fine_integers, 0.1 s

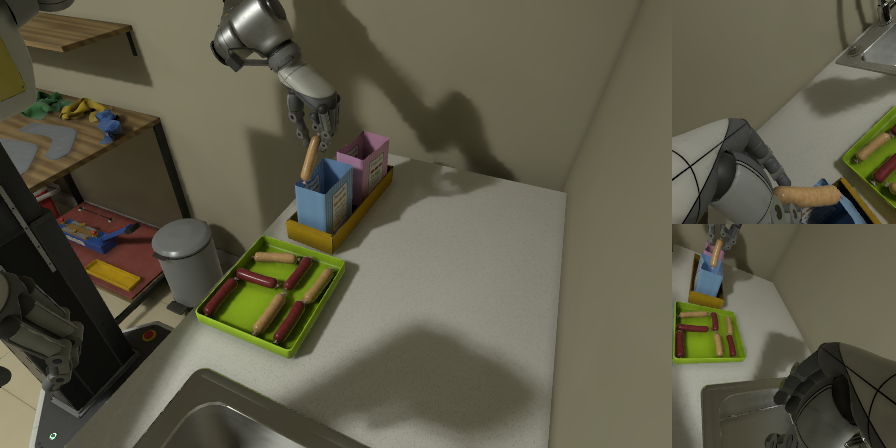R 579 -238 272, 0 0 -100, 70 71 0, 31, tips 15 27 134, 25 74 136, 6 74 135, -11 75 132. L 592 315 227, 0 5 -100, -99 13 0, 8, tips 16 -32 135, 17 -67 135, 7 -47 77, -11 -44 68. Base. Camera 929 -298 607, -33 69 -64, 91 42 -1
57892,-23803,27153,11924,29028,-41,3079,1473,2725,13408,2462,7436,13565,643,7413,13504,-1138,7476,13151,59189,31496,22747,-20506,23379,511,838,1554,-3249,13456,1651,-6707,13535,713,-4707,7664,-1106,-4373,6842,0,0,0

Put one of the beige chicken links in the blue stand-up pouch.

57917,-23834,27143,11929,29032,-29,3084,1452,2759,13408,2460,7443,13563,641,7370,13502,-1135,7433,13148,59320,33428,22744,-20655,23254,496,0,1558,-3541,13400,1632,-6439,13462,702,-4682,7702,-1108,-4374,6833,0,11,3
